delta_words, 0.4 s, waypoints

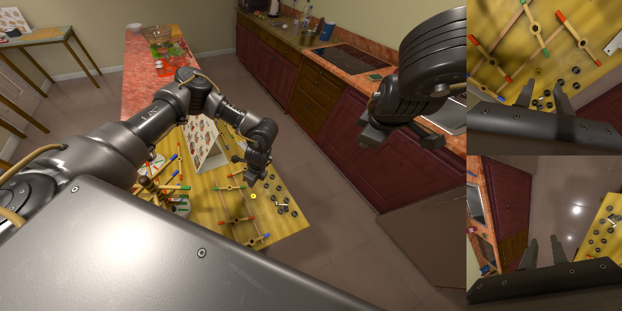R 393 338 304, 42 86 28, -60 49 -63, 26. L 89 615 310, 4 100 3, 57 -5 82, 38. Base. Head 22 54. Camera 758, 0 81 59, 100 0 0

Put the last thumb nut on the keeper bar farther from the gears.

R right 0 L right 10 down 97 near 19 tipnear 2 ccw 12 tipleft 2 B500500500 E500500
